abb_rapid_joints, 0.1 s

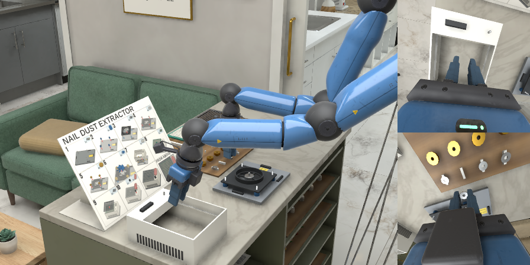R joints 17 13 88 0 -100 32, 497 -344 66, 0 0 -100, -76 -65 0, 19. L joints -13 45 44 9 -73 152, 717 33 130, 23 -20 -95, -64 -77 1, 24. Torso joints 829. Base. Camera 803 1247 864, -11 -91 -40, -99 13 -2
T_ROB_R: MoveAbsJ [17.0,12.6,88.0,-0.2,-100.3,32.4], vmax, fine, tool0;
T_ROB_R: g_MoveTo 18.7;
T_ROB_L: MoveAbsJ [-13.2,45.0,44.4,8.6,-73.5,152.2], vmax, fine, tool0;
T_ROB_L: g_MoveTo 23.9;
Set_torso [829.4];
Set_base [0.0,0.0,0.0];

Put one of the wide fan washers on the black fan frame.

T_ROB_R: MoveAbsJ [13.5,8.5,96.4,-0.2,-105.1,38.0], vmax, fine, tool0;
T_ROB_R: g_MoveTo 8.3;
T_ROB_L: MoveAbsJ [-13.2,45.2,44.1,8.6,-73.3,152.1], vmax, fine, tool0;
